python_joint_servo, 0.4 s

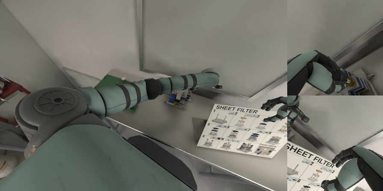R joints 119 84 -123 126 80 -56 90, 444 -271 337, 0 -1 -100, 100 1 0, 45, tips 13 10 104, 18 67 105, 3 68 105. L joints 66 0 -44 47 41 -99 104, 597 -13 181, 0 0 -100, -91 -41 0, 26, tips 13 -19 104, 18 -57 105, 3 -58 105. Torso joints 439. Base. Head 33 54. Camera 57 37 673, 50 32 -81, 54 -84 0
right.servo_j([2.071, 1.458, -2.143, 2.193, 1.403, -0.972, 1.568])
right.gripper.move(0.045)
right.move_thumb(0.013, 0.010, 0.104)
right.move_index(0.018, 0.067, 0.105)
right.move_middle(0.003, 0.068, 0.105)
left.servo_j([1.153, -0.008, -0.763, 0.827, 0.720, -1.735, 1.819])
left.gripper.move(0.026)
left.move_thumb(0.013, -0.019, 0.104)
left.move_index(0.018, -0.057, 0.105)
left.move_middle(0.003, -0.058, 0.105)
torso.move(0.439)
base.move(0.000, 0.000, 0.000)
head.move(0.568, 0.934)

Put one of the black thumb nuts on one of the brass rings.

right.servo_j([2.070, 1.458, -2.143, 2.193, 1.402, -0.971, 1.568])
left.servo_j([1.152, -0.011, -0.766, 0.821, 0.718, -1.730, 1.820])
left.gripper.move(0.011)
left.move_thumb(0.013, -0.035, 0.100)
left.move_index(0.017, -0.047, 0.102)
left.move_middle(0.003, -0.051, 0.103)
head.move(0.567, 0.934)
